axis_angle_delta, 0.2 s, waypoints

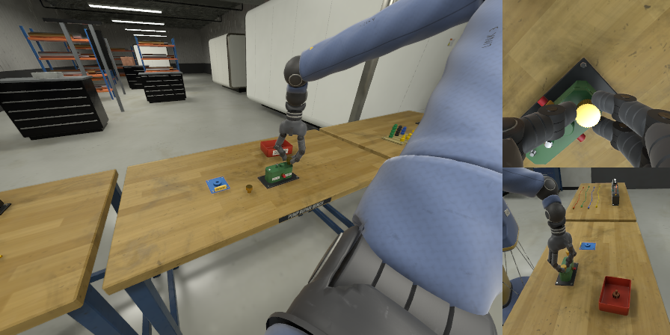R 471 -702 99, 0 -1 -100, -92 -39 0, 14, tips 0 -20 176, 15 15 177, -15 17 178. Camera 114 -75 476, 59 -62 -52, -73 -69 0

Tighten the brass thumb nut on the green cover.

position: 0.1 0.0 0.0; rotation: 0.02 -0.04 -1.00 13.8; gripper: 0.0; thumb: 0.0 2.7 -1.3; index: 0.0 -2.2 -1.1; middle: 0.0 -2.5 -1.1
